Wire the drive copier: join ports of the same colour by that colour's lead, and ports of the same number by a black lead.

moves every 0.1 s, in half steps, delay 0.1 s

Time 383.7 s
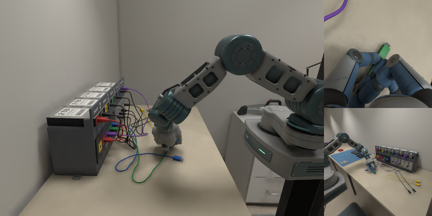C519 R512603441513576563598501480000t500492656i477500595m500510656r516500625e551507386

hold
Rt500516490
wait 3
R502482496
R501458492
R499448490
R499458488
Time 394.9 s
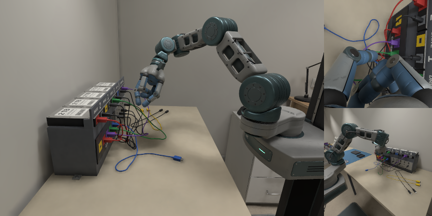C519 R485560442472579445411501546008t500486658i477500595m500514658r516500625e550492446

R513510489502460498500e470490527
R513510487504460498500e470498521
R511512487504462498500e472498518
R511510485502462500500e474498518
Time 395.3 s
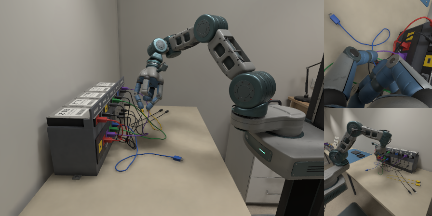C519 R488563439490581442402501518008t500486658i477500595m500514658r516500625e544490451

R513510485502462500500e475498516
R513512487504462500500e475498512
R511512485504460500500e475500510
R513514485502460500500e477502510
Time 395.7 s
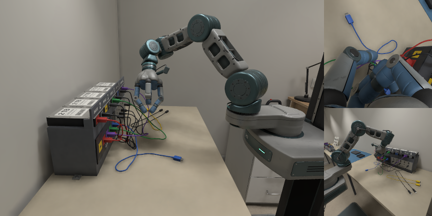C519 R491565436507582443401501490008t500486658i477500595m500514658r516500625e539490454

R513516487502462500500e482504504
R513518485504462502500e480502494
R514522483504462502500e481500492
R514524483504462502500e483498490
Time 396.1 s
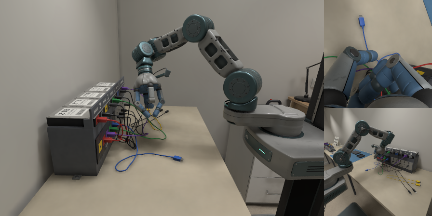C519 R495569433522583449408500461008t500486658i477500595m500514658r516500625e534490454

R513526485502462502500e485502483
R513530485504462502500
R512534481504460502500
R514536483504460502500
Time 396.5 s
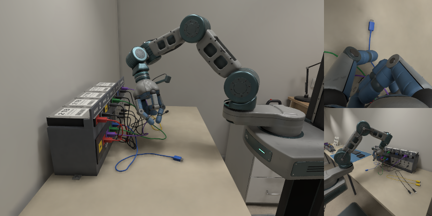C519 R498575430534584458422500437008t500486658i477500595m500514658r516500625e532491448

R513538485504462504500
R514540483504462504500
R514542483504460504500
R511542485504462504500
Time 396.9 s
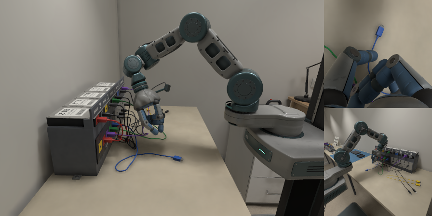C519 R501584426543585470444500417008t500486658i477500595m500514658r516500625e530490439

R511540485504464504500
R511532487502470504500
R509524491502478504500
hold
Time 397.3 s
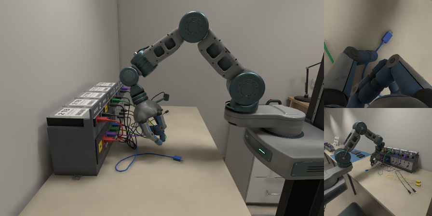C519 R504592424547586482465499406008t500486658i477500595m500514658r516500625e528490433

R500504498502496500500
hold
hold
R519512492500504500500
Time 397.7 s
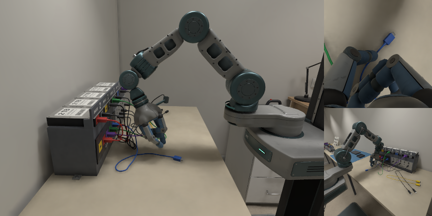C519 R504593424547587484468500405008t500486658i477500595m500514658r516500625e528490432

R538526481500506500500
R544534480500506500500
R538536481500506500500
R525536488
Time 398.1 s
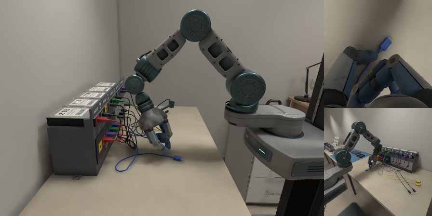C519 R511599420547587482464500407008t500486658i477500595m500514658r516500625e529489431

R515530493
R506518497
R502506500
hold
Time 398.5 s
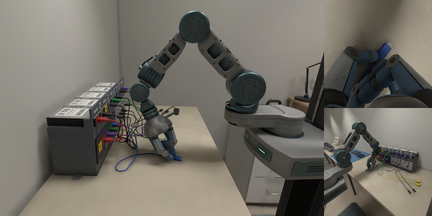C519 R514603419546587482463500407007t500487657i477500595m500513657r516500625e528490431

Rt500499501m500502501
Rt500509497m500489495
Rt500522489m500479487
Rt500520489m500481488
Rm500482488
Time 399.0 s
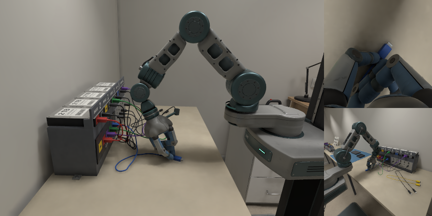C519 R514603419546587482463500407000t500492656i477500595m500510656r516500625e528490431

hold
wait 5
R500480498
R502456496
R506444499
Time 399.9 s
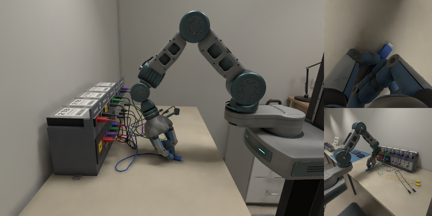C519 R514601419546587482463500407000t500493656i477500595m500511656r516500625e531488430

R506452499
R502474500
R500492500
hold
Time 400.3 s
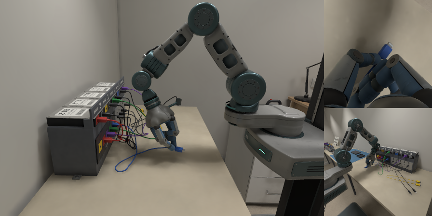C519 R515593418546587482463500407000t500494655i477500595m500512656r516500625e535484430

hold
R497490508500512500500
R496480518500524500500
R496474526500534500500
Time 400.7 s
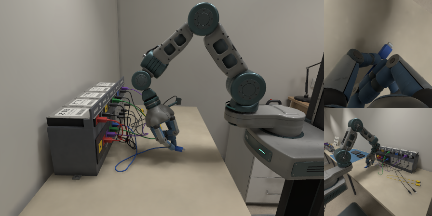C519 R515591419545587479458500409000t500494655i477500595m500512656r516500625e536483432

R496472528500538498500
R494470528500538498500
R495470530500538498500
R495470530498538498500
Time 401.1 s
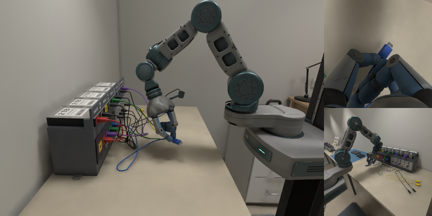C519 R513585425538587468435501424000t500494655i477500595m500512657r516500625e541481438

R496470528498538498500
R496470528500538498500
R496470528500538498500
R496470528498538500500
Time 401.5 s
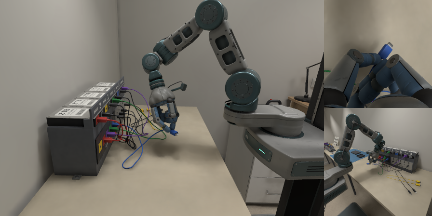C519 R512579431529586459416502445000t500494655i477500595m500512657r516500625e546479443

R496472528498538500500
R496472528498538498500
R494472528498538498500
R492474527498538500500
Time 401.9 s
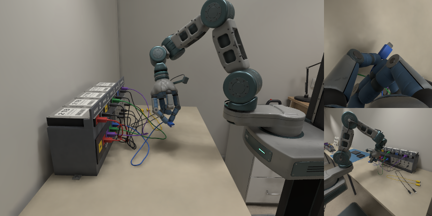C519 R511572436517586452404502471000t500494655i477500595m500512657r516500625e552477447

R492476527498538500500
R490478527498538498500
R488480527498538498500
R486480527498538500500
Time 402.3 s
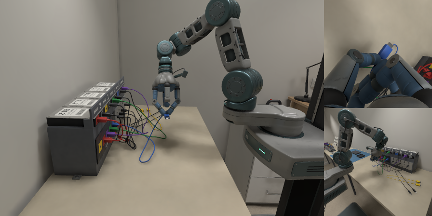C519 R508567442503586448400503499000t500494655i477500595m500512657r516500625e556476450

R486482527498538500500
R484484527498538500500
R482486527500538500500
R480488526500538500500
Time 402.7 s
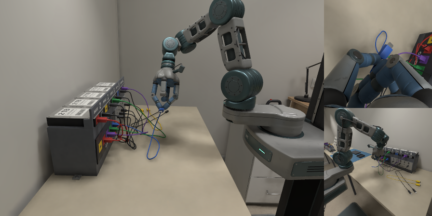C519 R504563448489585449404503527000t500494655i477500595m500512657r516500625e560475450

R480490526498538500500
R477490528498538500500
R477490528498538500500
R476492526500538500500
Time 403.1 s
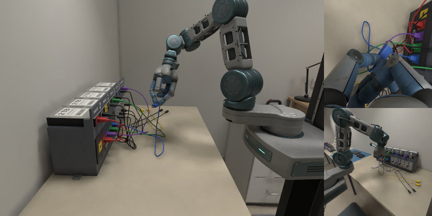C519 R499561454475585453415504553000t500494655i477500595m500512657r516500625e562474450

R475492528500538500500
R476492526498538500500
R476492526498538500500
R478492526500538500500
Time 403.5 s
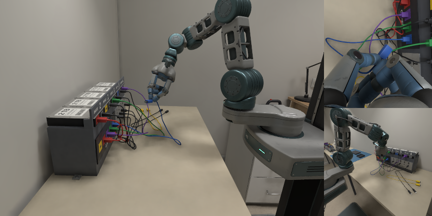C519 R494560460463584461433505574000t500494655i477500595m500512657r516500625e564473448

R478492526500538500500
R476492526500538502500
R474492526500540502500
R476492524500538500500
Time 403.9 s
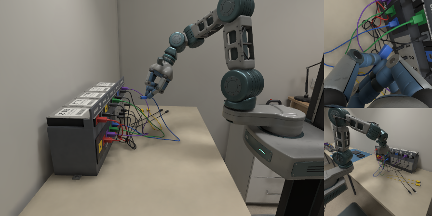C519 R488558466453584472457506590000t500494655i477500595m500512657r516500625e565472444

R476490524500538500500
R472492526500538502500
R468494525500538502500
R450496522500532500500
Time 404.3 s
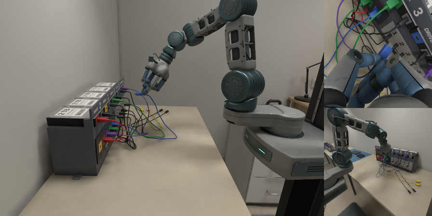C519 R483556472447584486484506599000t500494655i477500595m500512657r516500625e565472440

R432500516500524500500
R433504510
R447504505500504502500
R472502502502502502500
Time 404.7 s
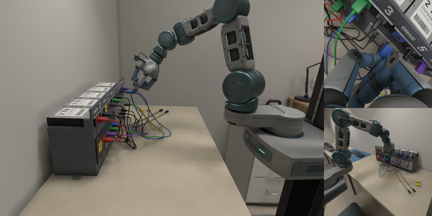C519 R470556475446584493498507600000t500494655i477500595m500512657r516500625e558475443

hold
hold
hold
R496506504502500500500
